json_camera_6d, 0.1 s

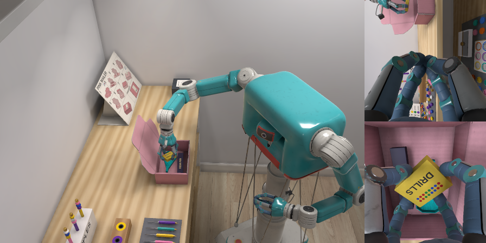R -67 165 1726, 4 87 50, -65 -36 67, 39, tips 0 -29 123, 32 0 123, 0 23 123, -33 0 123. L 317 335 1501, -80 -17 57, 56 11 82, 0, tips 0 5 123, 9 0 124, 0 -6 123, -9 0 123. Base. Camera 2196, -5 -77 -64
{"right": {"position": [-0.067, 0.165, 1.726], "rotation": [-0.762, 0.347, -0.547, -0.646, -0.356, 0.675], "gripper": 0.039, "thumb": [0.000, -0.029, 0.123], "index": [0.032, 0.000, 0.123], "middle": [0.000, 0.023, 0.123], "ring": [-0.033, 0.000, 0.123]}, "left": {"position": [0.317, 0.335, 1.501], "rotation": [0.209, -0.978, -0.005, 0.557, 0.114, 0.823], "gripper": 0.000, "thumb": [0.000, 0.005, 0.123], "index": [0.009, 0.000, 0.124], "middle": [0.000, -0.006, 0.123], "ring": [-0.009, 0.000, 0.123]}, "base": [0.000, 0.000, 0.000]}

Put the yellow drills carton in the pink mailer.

{"right": {"position": [-0.069, 0.182, 1.708], "rotation": [-0.729, 0.356, -0.584, -0.683, -0.330, 0.651], "gripper": 0.024, "thumb": [0.000, -0.020, 0.119], "index": [0.018, 0.000, 0.119], "middle": [0.000, 0.012, 0.119], "ring": [-0.019, 0.000, 0.119]}, "left": {"position": [0.317, 0.334, 1.501], "rotation": [0.209, -0.978, -0.005, 0.557, 0.115, 0.823], "gripper": 0.000, "thumb": [0.000, 0.001, 0.121], "index": [0.002, 0.000, 0.121], "middle": [0.000, 0.000, 0.120], "ring": [-0.004, 0.000, 0.120]}, "base": [0.000, 0.000, 0.000]}
